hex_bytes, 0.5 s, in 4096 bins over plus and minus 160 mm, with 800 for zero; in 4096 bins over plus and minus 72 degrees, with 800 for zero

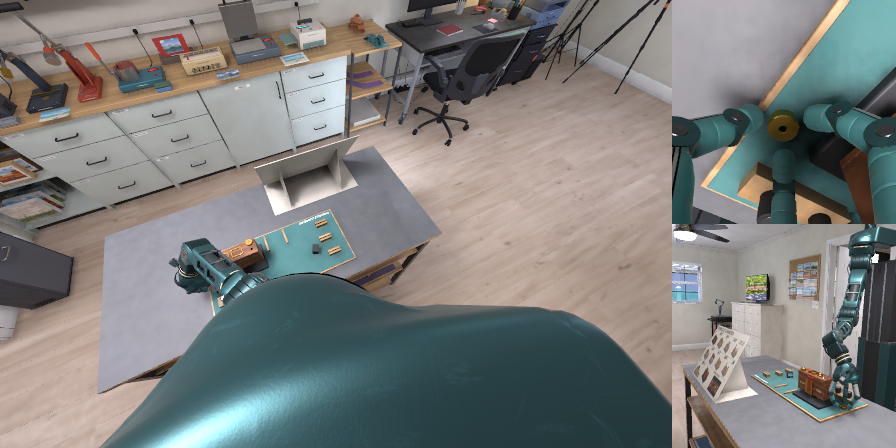R -454 823 211, 1 100 -1, 86 0 52, 36, tips 0 -26 153, 22 13 152, -23 13 153. Base. Camera 858, 0 87 50, 100 0 0

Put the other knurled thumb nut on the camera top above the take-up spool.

8007F883B800800800F4780087D8007A67D28058627C8802800800800
